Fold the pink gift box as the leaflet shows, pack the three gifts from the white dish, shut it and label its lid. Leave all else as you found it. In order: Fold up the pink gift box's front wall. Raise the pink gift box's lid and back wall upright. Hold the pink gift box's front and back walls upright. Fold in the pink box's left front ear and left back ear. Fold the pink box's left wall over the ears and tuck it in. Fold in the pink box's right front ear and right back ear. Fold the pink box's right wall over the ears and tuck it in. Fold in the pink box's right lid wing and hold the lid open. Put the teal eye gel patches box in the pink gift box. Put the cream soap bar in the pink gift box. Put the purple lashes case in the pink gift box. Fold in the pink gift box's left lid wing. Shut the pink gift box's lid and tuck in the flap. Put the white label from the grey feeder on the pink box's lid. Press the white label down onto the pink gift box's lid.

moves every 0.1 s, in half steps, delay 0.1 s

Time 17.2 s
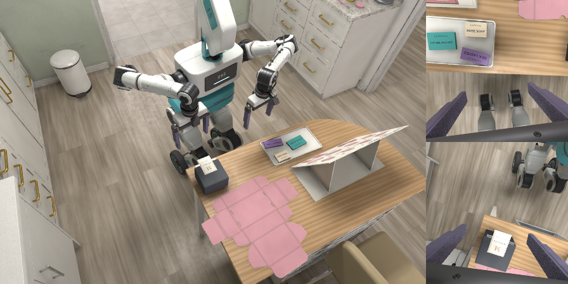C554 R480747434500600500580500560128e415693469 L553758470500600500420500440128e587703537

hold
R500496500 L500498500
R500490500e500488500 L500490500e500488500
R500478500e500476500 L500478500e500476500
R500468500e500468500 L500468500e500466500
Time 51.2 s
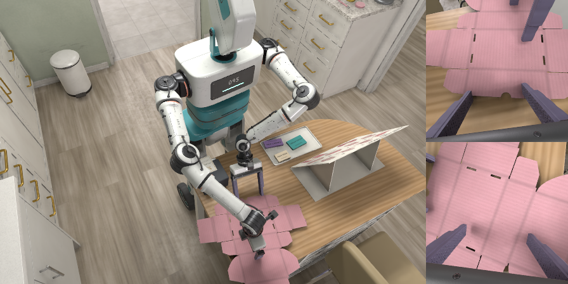C554 R539789341507599510535507406127e478701380 L543794388516585450406498465103e589693445

hold
hold
R500516498491500508500
R500530498482500515500
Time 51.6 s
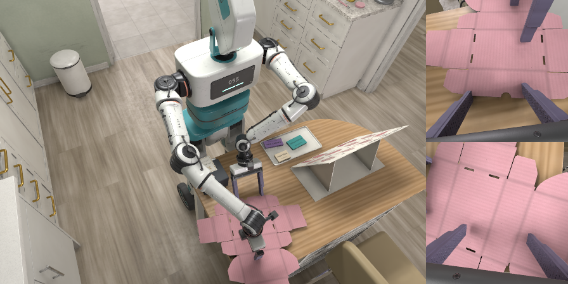C554 R539789341507599508533505406127e478701380 L543794388517585450406498465103e589693445

R502530500488500510500
R502526500495500505500
R498522498
R500518500 L496524513
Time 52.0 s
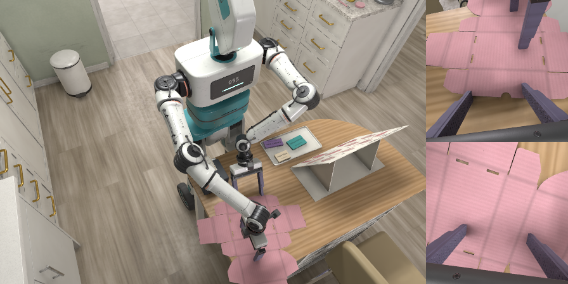C554 R539795341500600500533500406127e481702381 L543794388517585450406498465103e589693445

L496512513
L496498513
L496480513
L501460504504504499461
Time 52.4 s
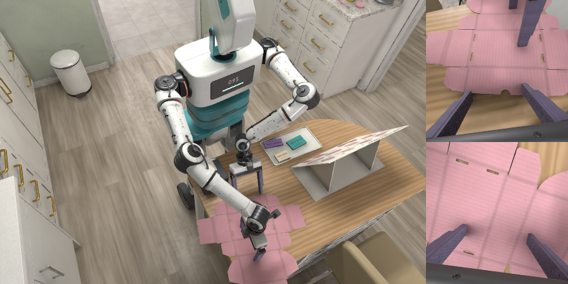C554 R539795341500600500533500406127e482702381 L542793390516586452406499466104e589693445

L504452501504504501500
L511452502509504505460e523456516
L526462510521512515500
L541474517531522525500
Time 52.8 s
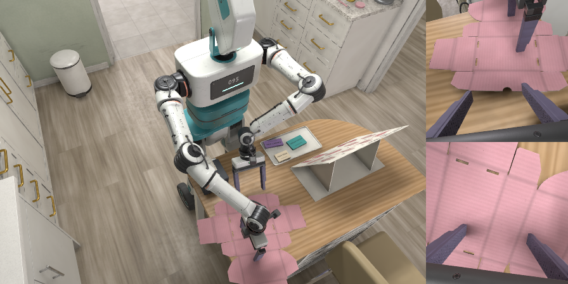C554 R539795341500600500533500406127e482702381 L544782391512589456405498470092e593685448

L546482519531524527460
L539486516527520526460
L529492513522516521477
L522496510517514515500
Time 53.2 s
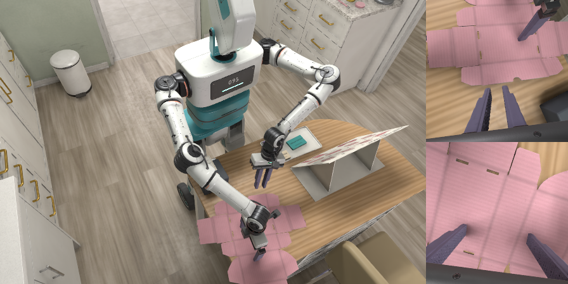C554 R539795341500600500533500406127e482702381 L553778395489596476403484483020e609683459

L513500506510508509500
hold
L502502498
hold
hold
